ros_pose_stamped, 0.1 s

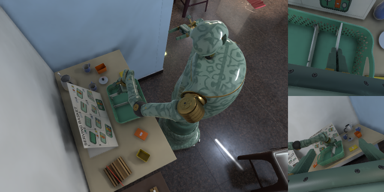R 270 -371 330, 73 68 -7, 62 -71 -34, 110. L 530 87 86, 33 29 -90, 65 -76 -1, 3. Base. Camera 134 611 1310, 15 -41 -90, -94 -35 0
right_pose: {position: {x: 0.2696, y: -0.3708, z: 0.3304}, orientation: {x: -0.717, y: -0.147, z: -0.583, w: 0.354}}
right_gripper: {position: 0.1100}
left_pose: {position: {x: 0.5296, y: 0.0871, z: 0.0864}, orientation: {x: -0.914, y: -0.334, z: -0.212, w: 0.084}}
left_gripper: {position: 0.0026}
base: {forward: 0.0000, left: 0.0000, turn_left: 0.000}

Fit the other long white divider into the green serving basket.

right_pose: {position: {x: 0.2695, y: -0.3708, z: 0.3304}, orientation: {x: -0.717, y: -0.147, z: -0.583, w: 0.354}}
left_pose: {position: {x: 0.5292, y: 0.0873, z: 0.0849}, orientation: {x: -0.915, y: -0.334, z: -0.212, w: 0.084}}
left_gripper: {position: 0.0000}
